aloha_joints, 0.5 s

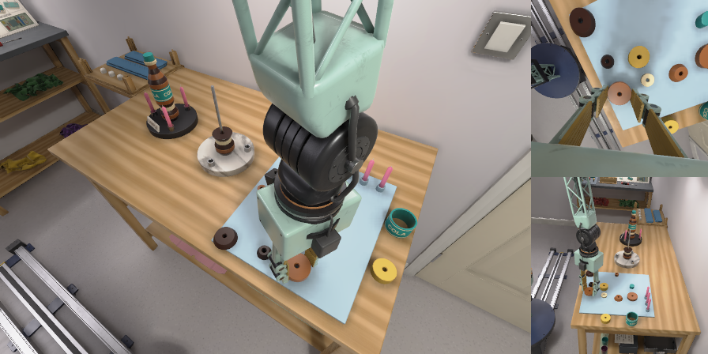R joints 23 38 130 0 12 97, 560 -229 56, 0 0 -100, 87 -50 0, 57. Torso joints 151. Camera 365 -294 567, 53 36 -76, 53 -85 -3
[0.407, 0.661, 2.271, -0.007, 0.207, 1.695, 0.32, 0.151]

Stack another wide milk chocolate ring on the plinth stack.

[0.278, 0.555, 2.217, -0.004, 0.370, 1.821, 0.28, 0.151]
